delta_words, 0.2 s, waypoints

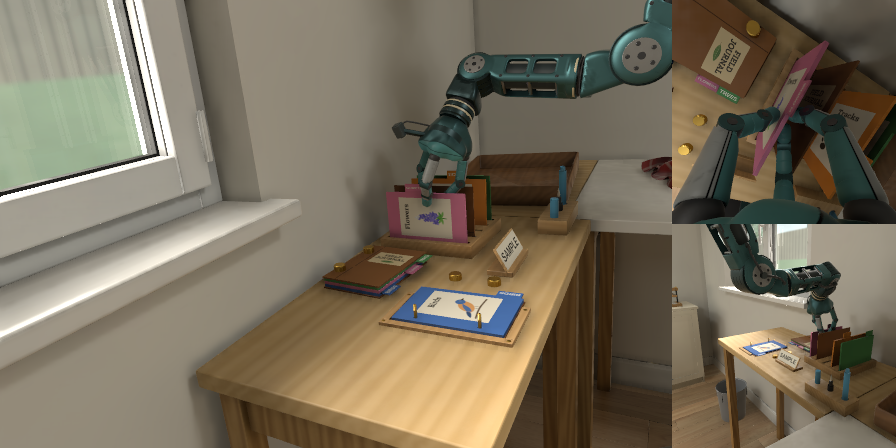R 154 261 985, -29 94 19, 55 0 83, 12, tips 0 -14 152, 12 7 153, -12 7 153. Base. Camera 374, -4 28 96, 99 12 0

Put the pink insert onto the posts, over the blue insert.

R right 0 close 9t500503500i495497500m505497500
